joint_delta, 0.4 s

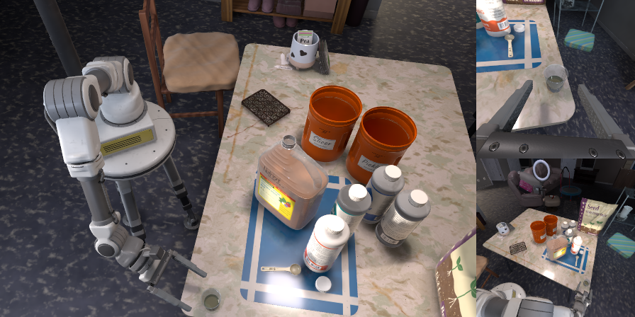R joints 110 52 4 104 101 47 27, 19 -604 64, 58 -62 -53, -73 -68 0, 80. Torso joints 261. Camera -23 -911 1021, 27 53 -80, 90 -43 2

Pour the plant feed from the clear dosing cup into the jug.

R497507501492503498500500
